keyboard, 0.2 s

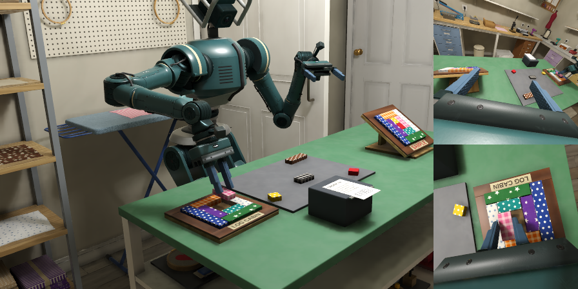R -3 413 1059, 29 90 -31, -73 1 -68, 28. L 408 221 1639, 25 28 -93, -96 -5 -27, 110. Base. Camera 481, -1 27 96, 100 5 0

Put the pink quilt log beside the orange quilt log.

R> a1 f3 s1 x28
